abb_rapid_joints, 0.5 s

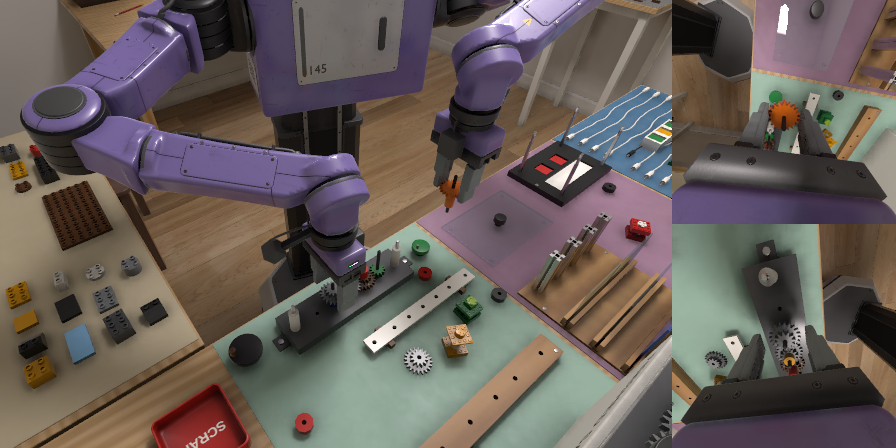R joints 81 44 86 110 -69 -99 -10, 453 -136 864, 0 0 -100, -96 -29 0, 58. L joints 127 35 57 123 -47 -79 27, 387 96 965, 0 0 -100, 94 33 0, 42. Torso joints 742. Base. Camera 829 -254 1404, -67 22 -71, 31 95 0
T_ROB_R: MoveAbsJ [81.0,44.4,86.0,110.4,-69.4,-99.4,-9.8], vmax, fine, tool0;
T_ROB_R: g_MoveTo 57.5;
T_ROB_L: MoveAbsJ [126.5,35.0,57.2,123.2,-46.6,-78.9,27.1], vmax, fine, tool0;
T_ROB_L: g_MoveTo 42.4;
Set_torso [742.4];
Set_base [0.0,0.0,0.0];

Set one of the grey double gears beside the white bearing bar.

T_ROB_R: MoveAbsJ [80.5,44.5,85.8,110.3,-70.1,-98.8,-10.1], vmax, fine, tool0;
T_ROB_L: MoveAbsJ [126.6,35.1,57.1,123.3,-46.5,-79.0,27.1], vmax, fine, tool0;
T_ROB_L: g_MoveTo 32.4;
Set_base [-0.1,0.0,0.0];
